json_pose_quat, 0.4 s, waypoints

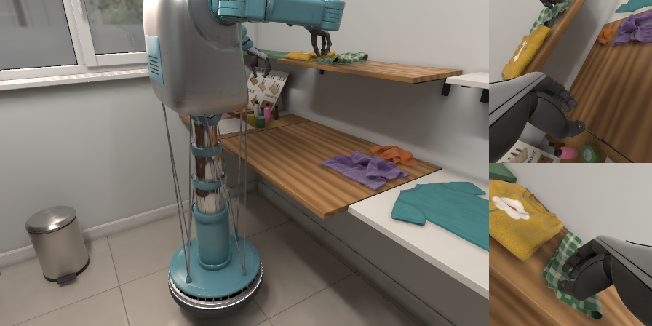R 564 -31 1203, 17 1 -99, 98 6 17, 15, tips 14 32 124, 23 63 126, 4 61 125. L 404 219 1094, 0 0 -100, -87 50 0, 29, tips 15 -25 124, 21 -68 126, 4 -69 125. Base. Camera -441 -1121 1328, 44 80 -41, 87 -49 -2
{"right": {"position": [0.564, -0.031, 1.203], "rotation": [0.059, 0.683, 0.725, 0.061], "gripper": 0.015, "thumb": [0.014, 0.032, 0.124], "index": [0.023, 0.063, 0.126], "middle": [0.004, 0.061, 0.125]}, "left": {"position": [0.404, 0.219, 1.094], "rotation": [0.001, 0.502, -0.865, 0.001], "gripper": 0.029, "thumb": [0.015, -0.025, 0.124], "index": [0.021, -0.068, 0.126], "middle": [0.004, -0.069, 0.125]}, "base": [0.000, 0.000, 0.000]}

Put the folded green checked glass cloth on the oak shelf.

{"right": {"position": [0.556, -0.031, 1.174], "rotation": [0.082, 0.681, 0.722, 0.087], "gripper": 0.026, "thumb": [0.015, 0.027, 0.125], "index": [0.021, 0.066, 0.126], "middle": [0.004, 0.066, 0.125]}, "left": {"middle": [0.004, -0.069, 0.126]}}
